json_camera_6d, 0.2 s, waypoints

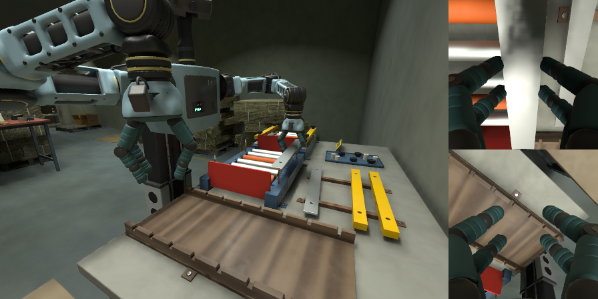R -101 30 326, 3 96 28, -99 7 -14, 39, tips 19 -28 131, 19 28 131, -19 28 131, -19 -28 131. L 285 0 855, 2 96 28, 86 12 -49, 34, tips 19 24 130, 19 -27 131, -19 -26 131, -19 24 131. Base. Camera 379, -3 -96 -28
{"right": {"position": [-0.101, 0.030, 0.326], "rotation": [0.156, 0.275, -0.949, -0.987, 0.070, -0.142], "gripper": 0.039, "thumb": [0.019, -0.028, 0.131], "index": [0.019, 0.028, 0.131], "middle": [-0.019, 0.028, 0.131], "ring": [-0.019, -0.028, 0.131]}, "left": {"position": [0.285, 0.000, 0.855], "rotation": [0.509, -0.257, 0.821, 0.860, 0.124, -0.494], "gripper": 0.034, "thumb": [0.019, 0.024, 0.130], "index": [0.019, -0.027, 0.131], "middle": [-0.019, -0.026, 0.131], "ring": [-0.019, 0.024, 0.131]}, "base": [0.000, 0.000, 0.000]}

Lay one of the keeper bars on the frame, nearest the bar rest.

{"right": {"position": [-0.101, 0.030, 0.326], "rotation": [0.156, 0.271, -0.950, -0.987, 0.069, -0.143], "gripper": 0.039, "thumb": [0.019, -0.028, 0.131], "index": [0.019, 0.028, 0.131], "middle": [-0.019, 0.028, 0.131], "ring": [-0.019, -0.028, 0.131]}, "left": {"position": [0.285, 0.011, 0.858], "rotation": [0.517, -0.256, 0.817, 0.856, 0.127, -0.501], "gripper": 0.020, "thumb": [0.019, 0.001, 0.122], "index": [0.019, 0.008, 0.115], "middle": [-0.019, 0.009, 0.115], "ring": [-0.019, -0.009, 0.116]}, "base": [0.000, 0.000, 0.000]}
